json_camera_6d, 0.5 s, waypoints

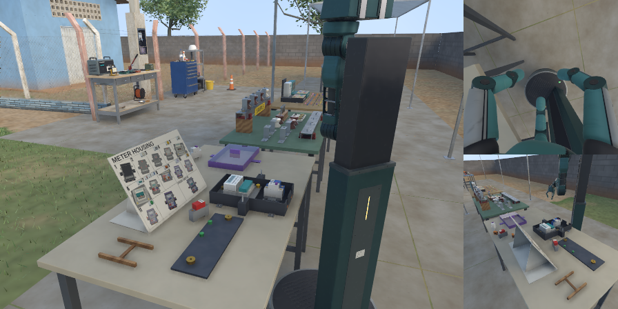R 653 -58 1663, 14 85 50, 37 42 -83, 64, tips 0 -41 152, 35 20 152, -35 20 152. Base. Camera 646, 0 -94 -34
{"arm": {"position": [0.653, -0.058, 1.663], "rotation": [0.916, -0.305, 0.261, 0.375, 0.420, -0.826], "gripper": 0.064, "thumb": [0.000, -0.041, 0.152], "index": [0.035, 0.020, 0.152], "middle": [-0.035, 0.020, 0.152]}, "base": [0.000, 0.000, 0.000]}

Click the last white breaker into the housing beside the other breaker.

{"arm": {"position": [0.653, -0.058, 1.663], "rotation": [0.916, -0.305, 0.260, 0.375, 0.421, -0.826], "gripper": 0.064, "thumb": [0.000, -0.040, 0.152], "index": [0.035, 0.020, 0.152], "middle": [-0.034, 0.020, 0.152]}, "base": [0.074, 0.011, 0.320]}
